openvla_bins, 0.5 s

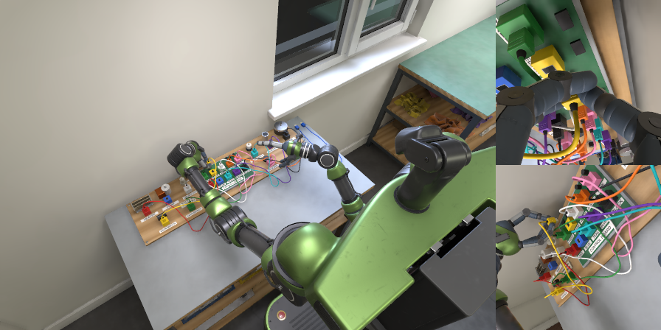R 98 -46 1253, -68 10 73, 65 54 53, 126, tips 0 -75 146, 12 74 146, -12 74 146. L -189 -15 1399, 37 37 85, -14 -89 44, 0, tips 0 7 144, 12 5 141, -12 -17 146. Base. Camera 1995, -2 -61 -79

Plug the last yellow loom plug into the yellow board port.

128 128 128 128 128 128 255 128 128 128 128 128 128 128 128 128 128 129 131 127 129 127 0 128 137 135 128 118 135 128 113 140 128 128 128
